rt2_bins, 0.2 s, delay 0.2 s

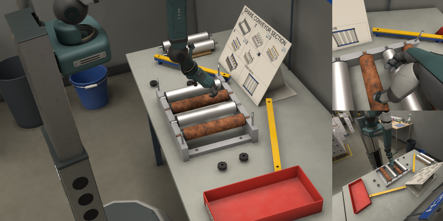R 491 -54 146, 15 48 -87, 51 -78 -35, 61, tips 15 9 124, 24 85 125, 6 85 125. Base. Camera -205 -1425 1220, 28 75 -60, 89 -44 -12

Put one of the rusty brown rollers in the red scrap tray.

0 121 108 129 135 129 101 90 128 128 128 128 128 128 128 128 128 128 128 128
